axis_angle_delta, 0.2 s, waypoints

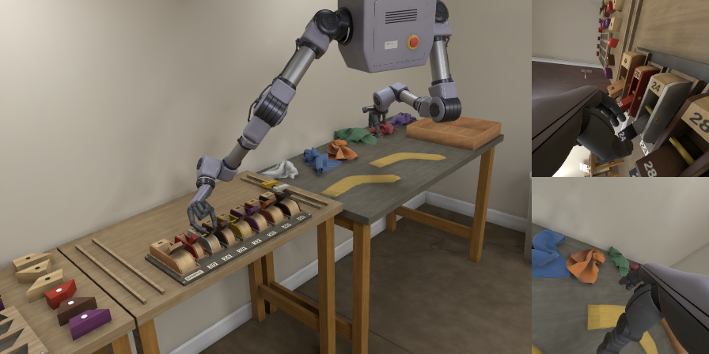R 330 -196 1022, 7 -13 -99, 94 -32 11, 96, tips 15 -12 123, 26 105 124, 5 106 125, -16 106 122, -40 102 103. L -58 720 945, -64 -22 -74, 33 -94 0, 33, tips 15 -23 124, 23 -71 125, 5 -70 125, -11 -40 65, -27 -38 59. Base. Camera -1446 1015 1698, 87 -32 -39, -37 -93 -6

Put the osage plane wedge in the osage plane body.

right position: -0.1 0.0 0.0; thumb: 0.0 0.0 0.0
left position: 2.8 -1.1 2.0; rotation: 0.13 -0.43 -0.89 6.7; gripper: 4.4; thumb: 0.0 0.6 0.0; index: 0.0 -0.5 0.0; middle: 0.0 -0.5 0.0; ring: 0.0 0.0 0.1; little: 0.0 0.0 0.0
base: 0.0 0.0 0.0
